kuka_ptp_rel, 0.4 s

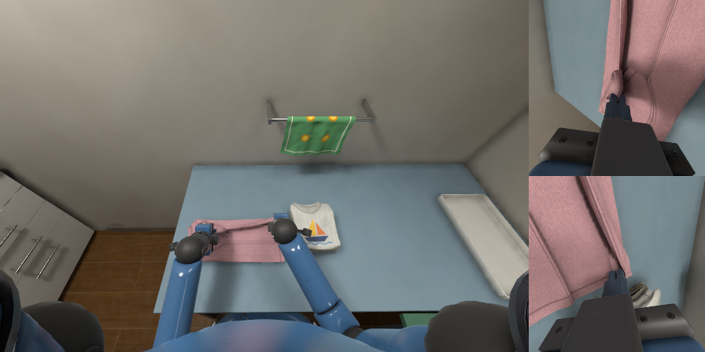R joints -30 -6 111 -15 -78 -61, 466 -58 33, 50 0 -86, 86 1 50, 2. L joints -5 -22 127 -3 -71 -85, 420 198 60, 57 0 -82, -82 0 -57, 3. Torso joints 681. Base. Head 0 52. Camera 106 0 801, 62 0 -78, 0 -100 0

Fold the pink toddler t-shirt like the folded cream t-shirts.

R: PTP_REL {A1 -1.07, A2 -1.73, A3 0.06, A4 -1.58, A5 2.94, A6 1.72}
R: GRIP(4.1)
L: PTP_REL {A1 -0.58, A2 -4.25, A3 -2.38, A4 -0.84, A5 9.04, A6 1.14}
L: GRIP(0.0)
